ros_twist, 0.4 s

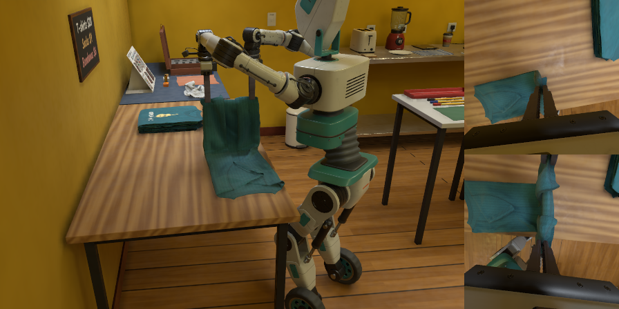R 335 149 255, -1 0 -100, 71 -71 -1, 6. L 463 295 254, -1 1 -100, 70 -71 -1, 9. Base. Camera -694 1481 734, 60 -69 -41, -76 -65 -2

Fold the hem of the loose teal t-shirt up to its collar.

right_twist: {linear: {x: 0.003, y: -0.005, z: 0.000}, angular: {x: 0.00, y: 0.00, z: 0.00}}
right_gripper: {position: 0.007}
left_twist: {linear: {x: 0.004, y: -0.006, z: 0.001}, angular: {x: 0.00, y: 0.00, z: 0.00}}
left_gripper: {position: 0.007}
cmd_vel: {linear: {x: 0.000, y: 0.000}, angular: {z: 0.024}}
